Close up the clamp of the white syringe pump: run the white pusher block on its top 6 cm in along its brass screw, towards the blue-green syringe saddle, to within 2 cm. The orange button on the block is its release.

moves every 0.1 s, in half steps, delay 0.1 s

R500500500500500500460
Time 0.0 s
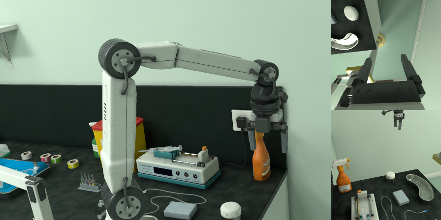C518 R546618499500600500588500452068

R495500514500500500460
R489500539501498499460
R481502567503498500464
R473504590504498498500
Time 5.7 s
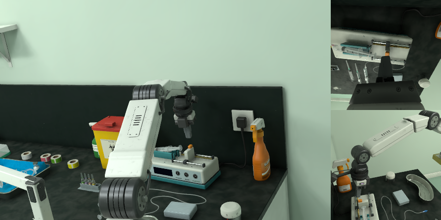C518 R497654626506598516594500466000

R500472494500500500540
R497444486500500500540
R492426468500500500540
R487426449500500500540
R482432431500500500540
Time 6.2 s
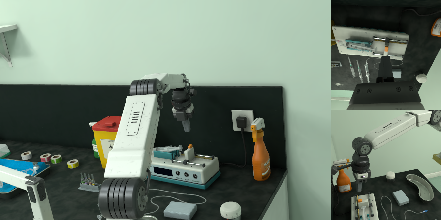C518 R496645623506598516594500466000

R480446421500500500540
R482462428500500500540
R487476447500500500540
R492490471
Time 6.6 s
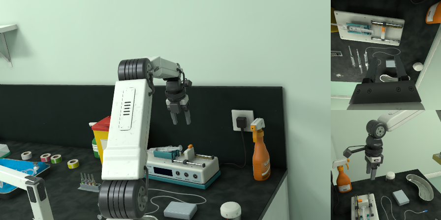C518 R492633608506598517594500466046

R497496489
hold
hold
hold
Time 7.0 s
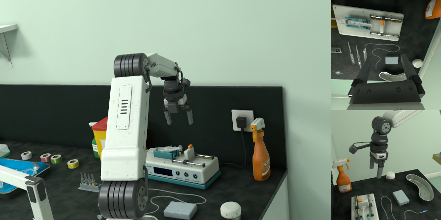C518 R491632604506598517594500466068

hold
hold
hold
hold
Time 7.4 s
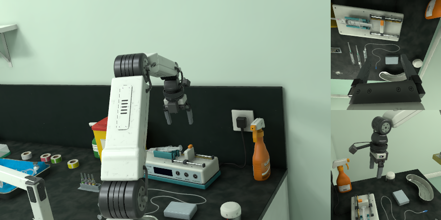C518 R491632604506598517594500466068

hold
hold
hold
hold
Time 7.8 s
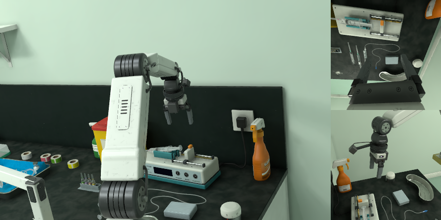C518 R491632604506598517594500466068

done
